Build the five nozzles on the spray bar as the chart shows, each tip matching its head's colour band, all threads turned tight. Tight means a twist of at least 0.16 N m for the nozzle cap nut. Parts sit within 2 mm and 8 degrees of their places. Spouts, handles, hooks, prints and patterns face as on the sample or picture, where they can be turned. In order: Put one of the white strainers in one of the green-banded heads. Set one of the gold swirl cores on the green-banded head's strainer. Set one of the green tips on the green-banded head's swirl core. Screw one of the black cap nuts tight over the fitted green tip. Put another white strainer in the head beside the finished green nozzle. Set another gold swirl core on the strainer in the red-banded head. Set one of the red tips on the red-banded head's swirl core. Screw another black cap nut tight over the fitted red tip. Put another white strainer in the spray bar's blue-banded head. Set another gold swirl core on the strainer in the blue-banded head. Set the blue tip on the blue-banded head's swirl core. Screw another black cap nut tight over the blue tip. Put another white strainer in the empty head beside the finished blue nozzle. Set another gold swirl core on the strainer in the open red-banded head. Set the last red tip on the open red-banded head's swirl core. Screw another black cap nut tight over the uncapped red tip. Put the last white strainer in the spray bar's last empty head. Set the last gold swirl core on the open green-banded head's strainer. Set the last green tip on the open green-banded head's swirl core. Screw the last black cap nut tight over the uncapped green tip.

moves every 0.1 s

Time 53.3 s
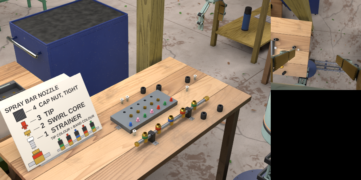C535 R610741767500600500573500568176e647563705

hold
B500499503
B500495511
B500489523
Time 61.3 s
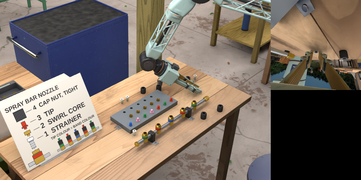C535 R585805694580558510488500599027e575653678

R500503500
hold
hold
R500499500500500500484
hold
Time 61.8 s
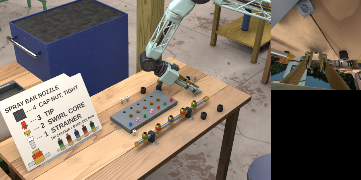C535 R585805694580559510488500599027e575653678

hold
hold
hold
R500500500500500500493
R500500500500500500504
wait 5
R500493500
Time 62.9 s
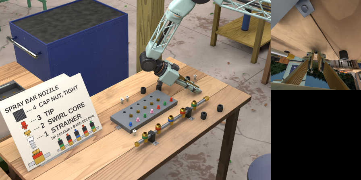C535 R585805694580559510488500599016e575653678

R499485499499500501500
R499474496495498502500
R499467493489496504500
R497462486481492507500
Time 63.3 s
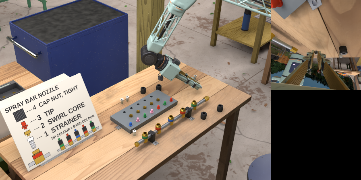C535 R584796693578562509484507598016e579642678

R495461480474488511500
R494467476470485514500
R494473474469483515500
R494480473470482516500
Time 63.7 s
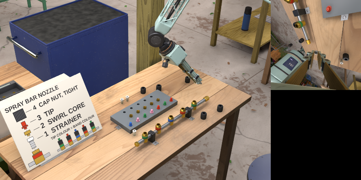C535 R582782683565576497458539582016e590617677

R493485473472482516500
R494489475474482517500
R494492476475482518500
R494494476477483519500
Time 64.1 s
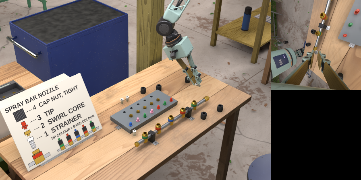C535 R580776672548586482428550547016e600603678

R494496477479483519500
R495498479481483518500
R495500480483484518500
R495502481485485518500
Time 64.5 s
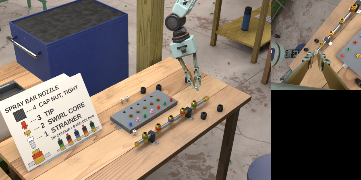C535 R578775663532590469408537514016e606595679

R495503482486485518500
R496504484487486517500
R496506486489487516500
R497507489491489514500
